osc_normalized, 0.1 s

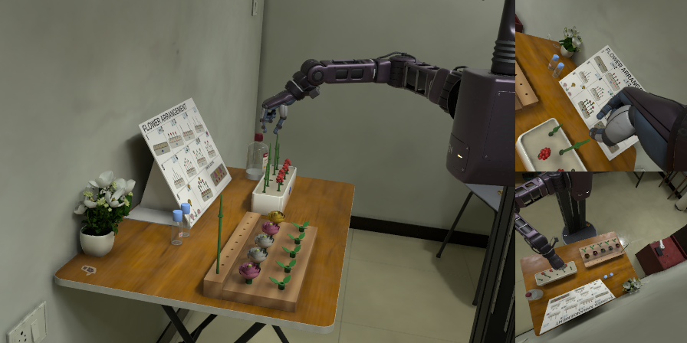R 510 -392 238, 9 1 -100, 98 15 9, 9, tips 12 24 104, 13 54 106, 6 37 62, -8 34 56, -18 33 50. Base. Camera 559 1144 616, -1 -95 -31, -100 -1 7

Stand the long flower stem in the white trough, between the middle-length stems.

[0.029, 0.126, 0.067, 0.000, 0.000, 0.000, 0.78, 0.000, 0.000, 0.000, 0.000, 0.000, 0.000, 0.000, 0.000, 0.000, 0.000, 0.000, 0.000, 0.000, 0.000, 0.000, 0.000, 0.000, 0.000]
